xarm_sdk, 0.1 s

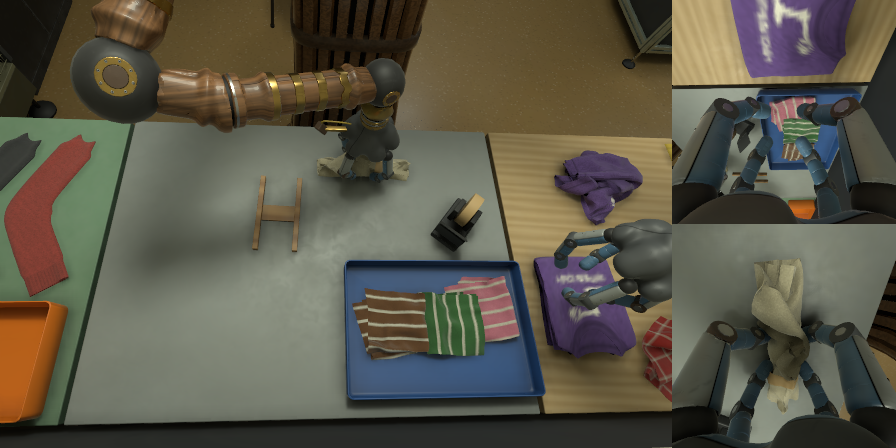R 346 13 19, 0 1 -100, -70 72 1, 58, tips 0 -38 178, 39 1 179, 1 40 179, -38 -1 178. L 673 382 186, 0 -17 -98, 71 69 -12, 57, tips 0 39 179, 39 0 179, 0 -38 179, -39 0 179. Base. Camera 824 -112 800, -37 7 -93, 1 100 7
right.set_servo_cartesian([346.4, 13.2, 19.5, 179.5, 0.6, -135.9])
right.set_gripper_position(253)
right.move_thumb(0.0, -38.1, 178.4)
right.move_index(39.5, 0.8, 178.8)
right.move_middle(1.0, 39.6, 178.9)
right.move_ring(-37.7, -0.5, 178.4)
left.set_servo_cartesian([673.4, 381.9, 185.7, -173.1, 7.3, 134.9])
left.set_gripper_position(250)
left.move_thumb(0.0, 38.8, 179.1)
left.move_index(38.9, -0.1, 178.8)
left.move_middle(0.3, -38.2, 178.9)
left.move_ring(-39.0, 0.4, 178.5)
base.move(0.0, 0.0, 0.0)

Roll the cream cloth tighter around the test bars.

right.set_servo_cartesian([346.8, 12.8, 23.0, 179.5, 0.6, -135.9])
right.set_gripper_position(248)
right.move_thumb(0.0, -38.3, 178.2)
right.move_index(39.2, -0.5, 178.6)
right.move_middle(0.5, 39.5, 178.3)
right.move_ring(-37.4, 0.1, 178.4)
left.set_servo_cartesian([673.4, 382.0, 185.8, -173.1, 7.3, 134.9])
left.set_gripper_position(252)
left.move_thumb(0.0, 39.6, 179.0)
left.move_index(39.2, -0.2, 178.8)
left.move_middle(0.3, -38.3, 178.8)
left.move_ring(-39.1, 0.4, 178.5)
base.move(0.1, 0.2, 0.0)
